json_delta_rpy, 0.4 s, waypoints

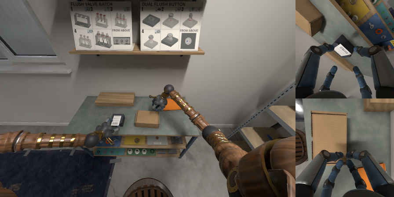R 753 -170 154, 15 31 -94, 58 -80 -17, 19, tips 0 -19 179, 20 0 178, 0 19 179, -19 0 179. L 600 250 144, 70 -12 -71, -70 12 -71, 86, tips 0 54 183, 59 0 184, 0 -52 182, -57 0 184. Base. Camera 119 -9 916, 71 -9 -70, -13 -99 0

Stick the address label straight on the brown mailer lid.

{"right": {"position": {"x": 0.0, "y": -0.1, "z": 0.0}, "rotation": {"roll": 0.2, "pitch": -0.1, "yaw": -0.1}, "index": {"index_x": 0.4, "index_y": 0.1, "index_z": 0.2}, "middle": {"middle_x": 0.0, "middle_y": 0.3, "middle_z": -0.1}, "ring": {"ring_x": -0.1, "ring_y": 0.2, "ring_z": -0.1}}, "left": {"rotation": {"roll": 0.1, "pitch": -0.2, "yaw": 0.1}, "grip": 1.00, "thumb": {"thumb_x": 0.0, "thumb_y": 56.7, "thumb_z": -3.6}, "index": {"index_x": 80.5, "index_y": 0.0, "index_z": -21.5}, "middle": {"middle_x": 0.0, "middle_y": -58.3, "middle_z": -3.4}, "ring": {"ring_x": -88.4, "ring_y": 0.0, "ring_z": -25.6}}, "base": {"forward": 0.3, "left": 0.1, "turn_left": 0.0}}
